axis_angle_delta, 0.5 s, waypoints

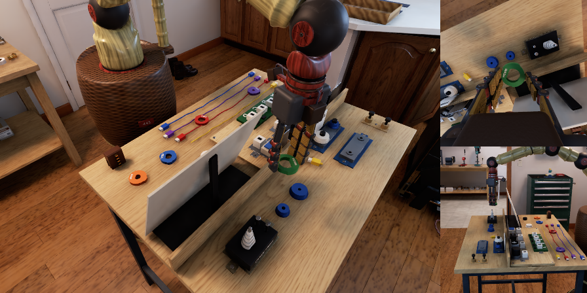R 792 172 191, -1 -1 -100, 1 -100 1, 52. Base. Camera 1081 -153 612, -64 35 -68, 49 87 -1

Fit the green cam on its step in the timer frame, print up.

position: 4.0 -9.2 -3.0; rotation: 0.00 -0.01 -1.00 31.3; gripper: 4.0
base: 0.0 0.0 0.0
